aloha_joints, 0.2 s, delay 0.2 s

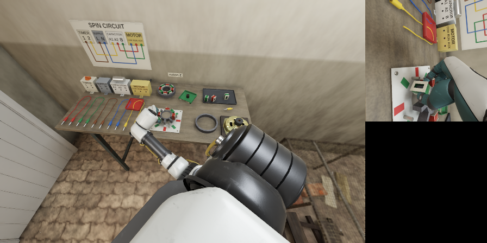R joints 10 1 92 -32 -69 2, 482 -347 55, -9 -50 -86, 98 -18 0, 12, tips 15 27 124, 15 63 125, 7 45 63, -10 43 56, -22 42 51. Torso joints 439. Base. Head -49 52. Camera 41 -61 685, 40 -46 -79, -76 -65 0
[0.182, 0.022, 1.611, -0.555, -1.208, 0.039, 0.12, 0.015, 0.027, 0.124, 0.015, 0.063, 0.125, 0.007, 0.045, 0.063, -0.010, 0.043, 0.056, -0.022, 0.042, 0.051, 0.439, 0.000, 0.000, 0.000, -0.859, 0.908]

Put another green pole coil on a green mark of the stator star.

[0.183, 0.021, 1.612, -0.557, -1.208, 0.039, 0.14, 0.015, 0.025, 0.124, 0.015, 0.066, 0.125, 0.007, 0.045, 0.063, -0.010, 0.043, 0.055, -0.021, 0.041, 0.051, 0.439, 0.000, 0.000, 0.000, -0.859, 0.907]
